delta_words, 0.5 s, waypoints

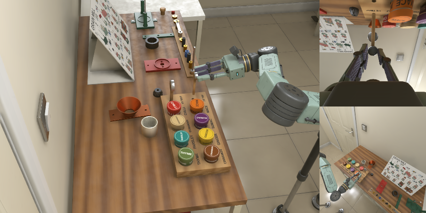R 157 816 1009, -97 21 -13, 14 2 -99, 26. Base. Camera 1817, 1 70 72, 100 -1 0

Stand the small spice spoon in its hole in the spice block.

R left 1 down 8 tipaway 0 close 8 B500500500
